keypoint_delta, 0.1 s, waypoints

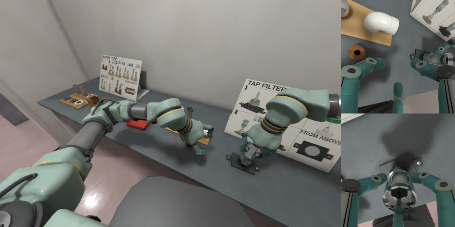R 321 420 250, 0 100 1, 17 1 -99, 49, tips 0 -31 146, 28 16 146, -29 17 147. L 134 394 291, 58 79 19, 75 -61 25, 52, tips 0 34 147, 29 -17 146, -30 -17 147. Base. Head 15 40. Camera 503, 0 64 76, 100 0 0

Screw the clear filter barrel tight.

R500500500502500495500500504t500506500i501500500m499500500 L500501500498502498504496501t500500500i500500500m501500500 B500500500 E497500
